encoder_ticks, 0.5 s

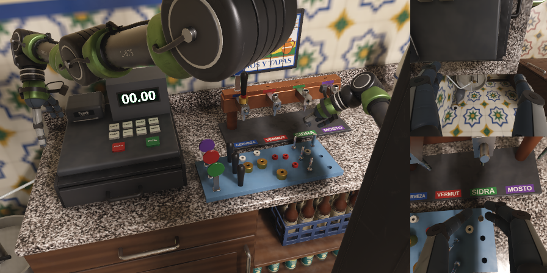R joints 12 -2 101 47 -81 65, 562 -225 1018, 54 1 -84, 2 -100 0, 20, tips 0 -19 146, 12 18 146, -12 18 147. L joints 35 63 24 -28 -116 -48, 579 627 1150, 0 0 -100, -99 12 0, 126, tips 0 75 145, 12 -74 147, -12 -74 147. Torso joints 825. Base. Camera -289 327 1687, 79 -15 -60, -21 -98 -4
2188,2026,3196,2583,1123,2783,20,0,-19,146,12,18,146,-12,18,147,2446,2768,2316,1724,732,1505,126,0,75,145,12,-74,147,-12,-74,147,825,0,0,2048

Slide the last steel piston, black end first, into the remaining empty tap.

2146,2206,3036,2504,871,3072,20,0,-20,146,12,18,146,-12,18,147,2447,2762,2328,1723,727,1501,126,0,75,145,12,-74,147,-12,-74,147,825,0,0,2048
